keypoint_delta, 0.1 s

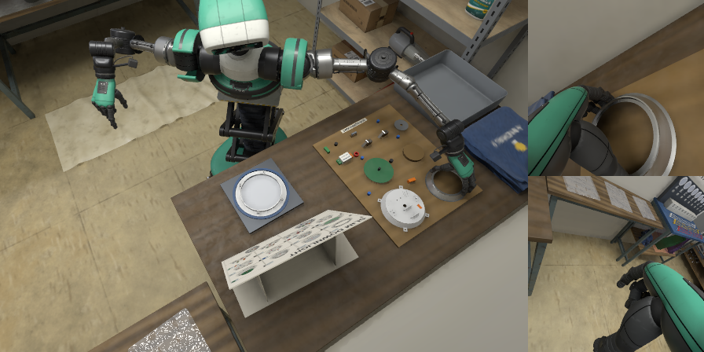R -540 857 752, 0 100 0, -17 0 -99, 55, tips 15 -1 125, 15 94 125, 6 43 74, -10 40 66, -22 39 60. L 647 1041 563, 0 100 0, -70 0 72, 96, tips 15 20 119, 21 -110 122, 4 -110 123, -12 -105 121, -28 -102 103. Base. Camera 1870, -3 87 50, 100 3 0

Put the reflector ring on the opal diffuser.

R500500500500500495501500504t500500500i500500501m500500500r500500500l500500500 L500489500499500499499500499t500496501i500506502m500503501r500501500 B500500500
